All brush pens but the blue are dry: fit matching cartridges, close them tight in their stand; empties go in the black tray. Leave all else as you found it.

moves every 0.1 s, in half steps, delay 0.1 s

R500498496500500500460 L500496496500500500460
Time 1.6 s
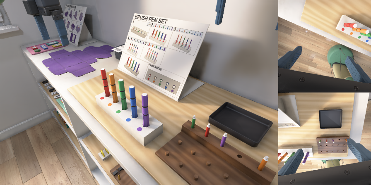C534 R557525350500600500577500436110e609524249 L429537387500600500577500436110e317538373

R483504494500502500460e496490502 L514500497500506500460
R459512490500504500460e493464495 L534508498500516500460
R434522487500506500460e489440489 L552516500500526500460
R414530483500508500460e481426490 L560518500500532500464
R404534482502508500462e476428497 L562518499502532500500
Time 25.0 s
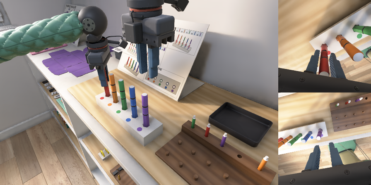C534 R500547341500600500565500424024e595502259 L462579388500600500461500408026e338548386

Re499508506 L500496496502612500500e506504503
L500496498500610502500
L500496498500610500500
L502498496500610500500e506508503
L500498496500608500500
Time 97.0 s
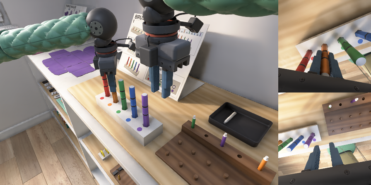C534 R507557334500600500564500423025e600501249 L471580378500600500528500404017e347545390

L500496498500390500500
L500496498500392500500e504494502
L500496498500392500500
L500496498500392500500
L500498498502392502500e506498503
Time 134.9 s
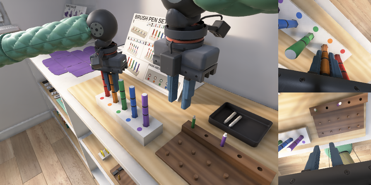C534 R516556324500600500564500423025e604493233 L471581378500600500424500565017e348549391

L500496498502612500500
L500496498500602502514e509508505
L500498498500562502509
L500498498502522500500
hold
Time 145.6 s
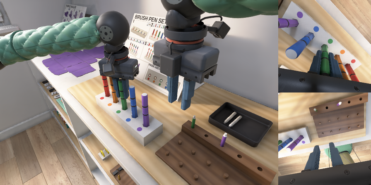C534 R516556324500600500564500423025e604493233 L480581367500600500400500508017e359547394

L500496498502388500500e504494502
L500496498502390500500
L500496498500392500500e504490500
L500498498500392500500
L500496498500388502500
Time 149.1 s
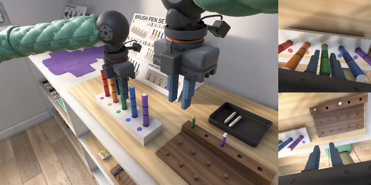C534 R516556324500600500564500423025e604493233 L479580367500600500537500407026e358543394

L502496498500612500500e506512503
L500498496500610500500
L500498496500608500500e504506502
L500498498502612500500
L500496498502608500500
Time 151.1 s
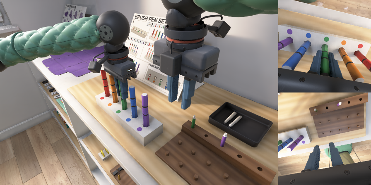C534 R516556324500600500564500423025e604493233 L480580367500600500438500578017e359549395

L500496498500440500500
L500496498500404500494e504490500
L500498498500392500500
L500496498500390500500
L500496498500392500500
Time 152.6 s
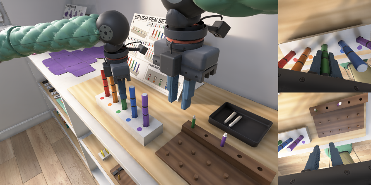C534 R516556324500600500564500423025e604493233 L480580367500600500544500410017e358542394

L500498498500392500500e504496502
L500496496500390500500
L500496496500390500500e502490500
L500498498500390500500
L500496498500390500500
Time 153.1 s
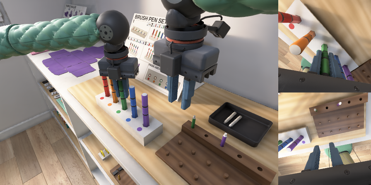C534 R516556324500600500564500423025e604493233 L480580367500600500600500504017e358540393

L500496496500390500500e506496501
L500498496500392500500
L500498498500392500500e504490500
L500496498500406500515
L502496496500452500509
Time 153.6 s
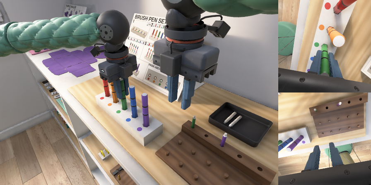C534 R516556324500600500564500423025e604493233 L480580367500600500560500580017e357537393

L502498496500486500500
hold
L500496498
hold
hold
hold
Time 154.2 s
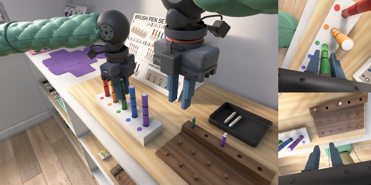C534 R516556324500600500564500423025e604493233 L480580367500600500555500583026e357537393

hold
L500496498500546500500
L500496496500592500500
L500498496500608500500e508510503
L500498498502608500500
L500496498502610500500
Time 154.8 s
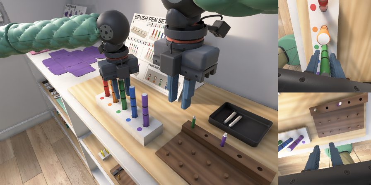C534 R516556324500600500564500423025e604493233 L480580367500600500599499512026e357539393

L500498496500608502500e509514505
L502498498500610502500
L502496498500608500500e508510503
L500498496500610500500
L500496496500608500500e504508502
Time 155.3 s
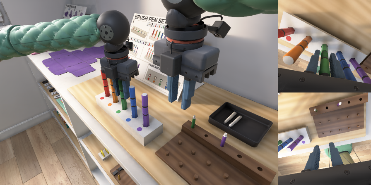C534 R516556324500600500564500423025e604492234 L480580367500600500568500426026e358542394

L500496498500608500500
L502496498500608500500
L502496498500608500500e506508503
L500498498502610500500
L500496496502610500500
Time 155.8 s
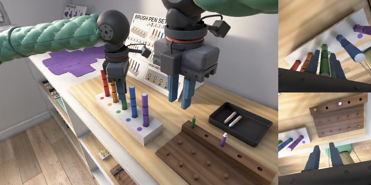C534 R516556324500600500564500423025e604493233 L480580367500600500460500408026e358543394

L500498496500608502500
L500498498500608502500e506508503
L502498498500610500500
L500496496500608500500
L500496496500606500500e506510501
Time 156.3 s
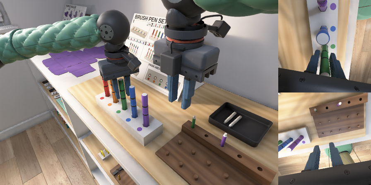C534 R516556324500600500564500423025e604493233 L480580367500600500401500489026e359546394

Re501506506 L500496498500610500500
L500496498502608500500
L502496498502610500500
L500502496500602500500
L500496498500560500500
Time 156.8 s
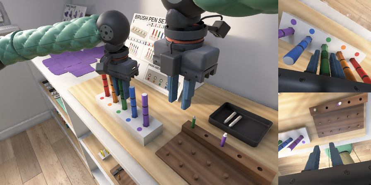C534 R516556324500600500564500423025e604492233 L480580367500600500430500571026e359548395

L500496498500524500500
L502496496
L502496496500500500487
L500496496500498500500
hold
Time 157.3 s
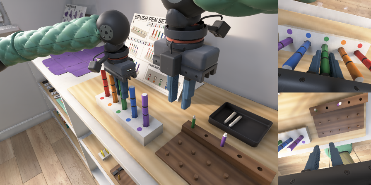C534 R516556324500600500564500423025e604492233 L480580367500600500438500578017e360548395

hold
L500498498500492500500
L500498498500454500494
L500496498500412500500
L500496498500394500500e504490500
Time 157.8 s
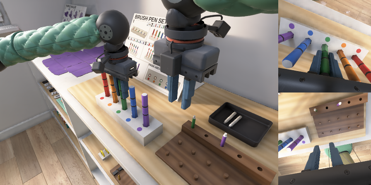C534 R516556324500600500564500423025e604492233 L480580367500600500414500552017e359548395

L500496498500392500500
L500496496500390500500
L500496498500392500500
L500498498500390502500e504490502
L500498496500392502500
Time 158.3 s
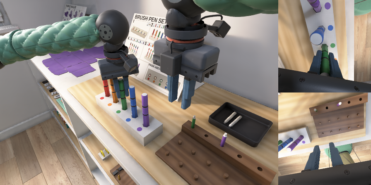C534 R516556324500600500564500423025e604493233 L480580367500600500418500443017e359545394

L500496496500392500500
L500496498500392500500
L500496498500392500500e508496501
L500496498500390500500
L500496496500390500500e504488500
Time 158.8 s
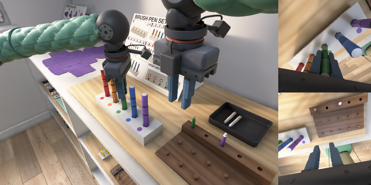C534 R516556324500600500564500423025e604492234 L480580367500600500508500400017e358544394

L500498496500390500500
L500496498500392500500
L500496498500392500500
L500496498500388500500e508494501
L500496496500390500500
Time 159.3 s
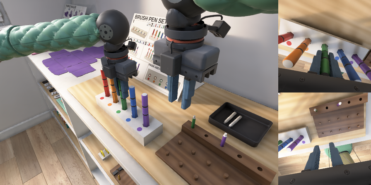C534 R516556324500600500564500423025e604492233 L480580367500600500590500457017e358541394

L500498496500390500500e504490500
L500498498500390500500
L500496498500390500500
L500496498500392500500e506496501
L500496496500392500500
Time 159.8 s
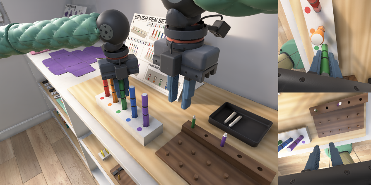C534 R516556324500600500564500423025e604492233 L480580367500600500582500557017e358539393

L500496496500398500514e504490500
L500496496500438500509
L502496498500478500500
L502498498
L500498498500508500500
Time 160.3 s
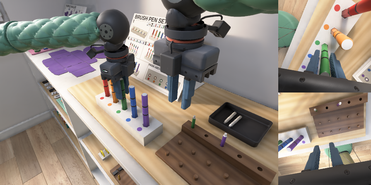C534 R516556324500600500564500423025e604492233 L480580367500600500555500583026e357537393

L500496498500548500500
L500496496500588500500
L500498496500606500500e508510503
L500498498502608500500
L502496498502608500500
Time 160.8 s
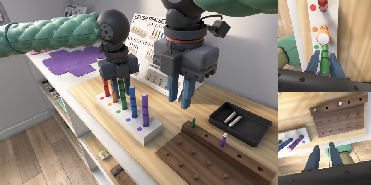C534 R516556324500600500564500423025e604492233 L480580367500600500599500512026e357539393

L500498496500608500500e510514503
L500496498500610500500
L500496498500610500500e508506501
L500498496500610502500
L502496496502610500500
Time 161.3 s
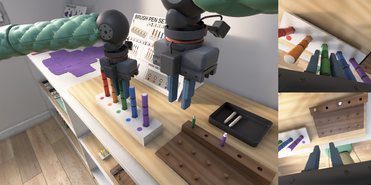C534 R516556324500600500564500423025e604493233 L479580367500600500560500420026e358541394

L502496498500608500500
L500498498500610500500e508512503
L500498498500610500500
L500496498502610500500e506506501
L500498496502610500500
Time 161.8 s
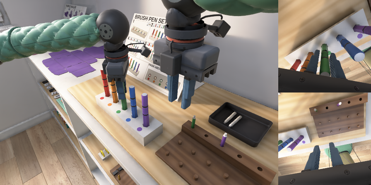C534 R516557324500600500564500423025e604493233 L479580367500600500460500408026e358544394

L502496496500610500500
L502496498500608502500e511510505
L500498498502610502500
L500496496502610500500
L500498496500612500500e502510502
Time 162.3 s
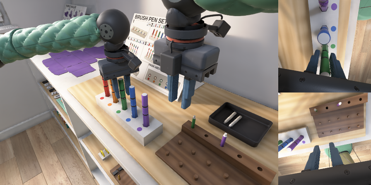C534 R516556324500600500564500423025e604492233 L480580367500600500401500488026e359546394

L500496498500608500500
L500496498500602500500
L500496496500564500500
L502498496500522500500
hold
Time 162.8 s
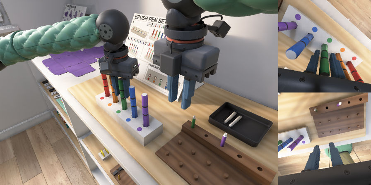C534 R516556324500600500564500423025e604492233 L480580367500600500411500546026e359548395

L500498498500498500487
L500496498
hold
hold
hold
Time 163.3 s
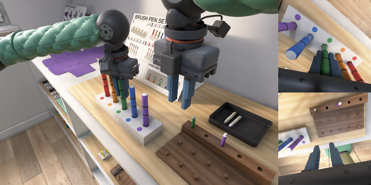C534 R516556324500600500564500423025e604492233 L480580367500600500411500546017e359548395

L500496498500500500495
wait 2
L500496496502454500500
L500496496502408500500e504490500
L502496498500390500500
L500496498500392500500
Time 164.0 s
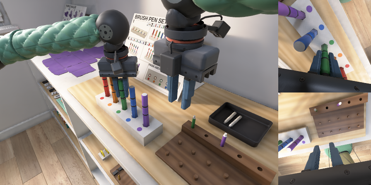C534 R516556324500600500564500423025e604493233 L480580367500600500402500482017e359546394

L500496498500392500500
L500496498500388500500e504494502
L500496498500392500500
L500496496500390500500e502488500
L500498496500390500500
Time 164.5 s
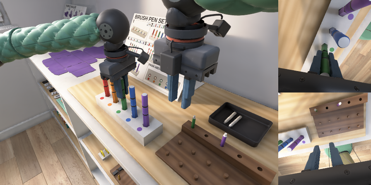C534 R516557324500600500564500423025e604492234 L480580367500600500466500406017e358544394

L500496498500392500500
L500496498500390500500
L500496496500392500500e504494502
L500496496500392500500
L500496498500392500500e504490500
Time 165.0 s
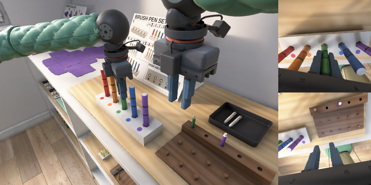C534 R516556324500600500564500423025e604492234 L480579367500600500557500418017e358542394

L500498498500390500500
L500496498500390500500
L500496498500390500500e508496501
L500496496500392500500
L500496496500390500500e502490500
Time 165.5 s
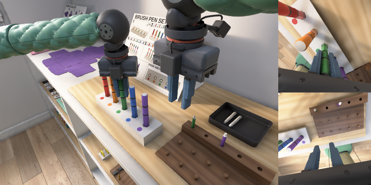C534 R516556324500600500564500423025e604492233 L479580367500600500598500518017e358540394

L500496498500390500500
L502496498500390500500
L502494496500400500500
L500484496500436500500e508492501
L500472498e504484500
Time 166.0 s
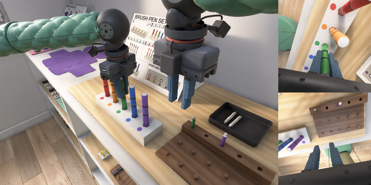C534 R516556324500600500564500423025e604492233 L480577367500600500555500584017e358537393

L500468498e506486499
L500470496e508494501
L502480496e510498503
L502492498
L500496498
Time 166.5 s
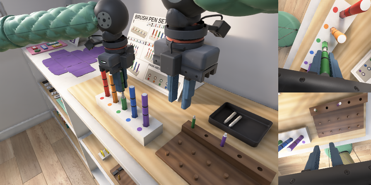C534 R516556324500600500564500423025e604492233 L480573367500600500555500583017e358534393

hold
L500492496
L502472496
L500446498
L493424507
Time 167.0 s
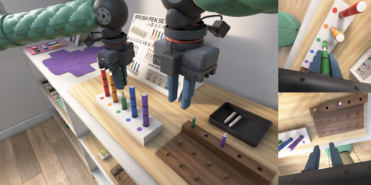C534 R516556324500600500564500423025e604492233 L480567367500600500555500583017e358532393

R496498500 L482416520
R482498518 L462440542
R466498538 L442474564
R448498560e462500576 L432492580e435518479
R437498573e451496590 L432496582e439516476
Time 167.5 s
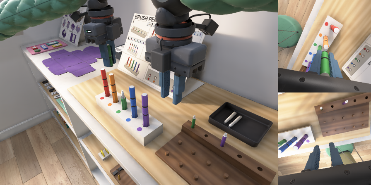C534 R509556332500600500564500423025e598491244 L468555381500600499555500583017e346532388

R434498575e445500592 L434496577
R436498575e441504593 L436496575
R438500575e439506589 L437496573
R434500577e433508590 L439494573
R434506577e431514588 L450498560
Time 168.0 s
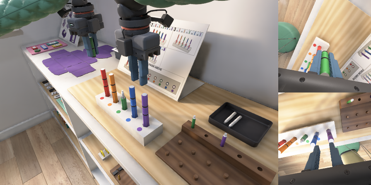C534 R491557354500600499564499423025e582490267 L450555403500600499555500583017e331536382

R437514571e434520581 L464498540
R453524553 L482496520
R473528531
R491516511
hold
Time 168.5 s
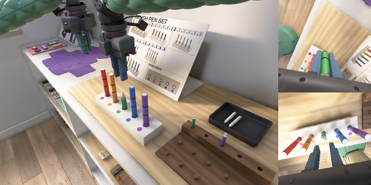C534 R480563367500600500564500423025e571494280 L445555409500600500555500583017e329537380

hold
hold
hold
R500498498
R500498498
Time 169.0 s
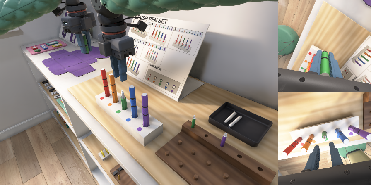C534 R480563367500600500564500423025e571494280 L445555409500600500555500583017e328538380

R500496498
R500496498
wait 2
R500518498
R500542498
R502554498
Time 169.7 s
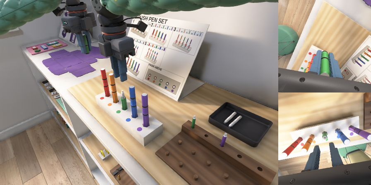C534 R479567367500600500564500423025e571496281 L445555409500600500555500583017e328538380

R502552498e498528518
R500544496
R500534496
R502520496
hold
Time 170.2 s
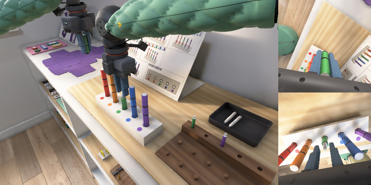C534 R480579367500600500564500423025e572501283 L445555409500600500555500583017e328538380

hold
R500496498500500500476
hold
hold
hold
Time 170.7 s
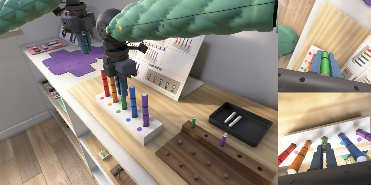C534 R480579367500600500564500423007e572501283 L445555409500600500555500583017e328538380

hold
hold
R500474496
R500450496
R500436496
R500430498
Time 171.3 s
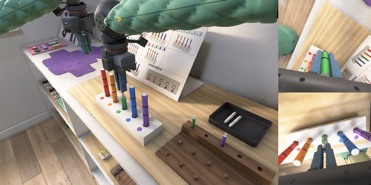C534 R480568367500600500564500423007e572497282 L445555409500600500555500583017e328538380

R502418498e487472493
R506410497e487466489
R521408492502500498500
R547418489506500495500
R577446482507500493500
